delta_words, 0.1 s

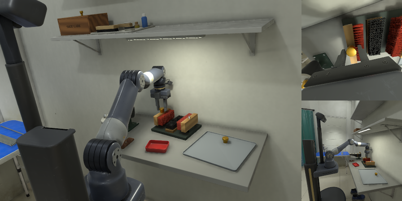R 2 583 1404, 0 100 -1, 86 0 -52, 38. Base. Camera 697, -4 35 94, 99 11 0

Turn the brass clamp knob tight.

R right 0 ccw 28 B500500500
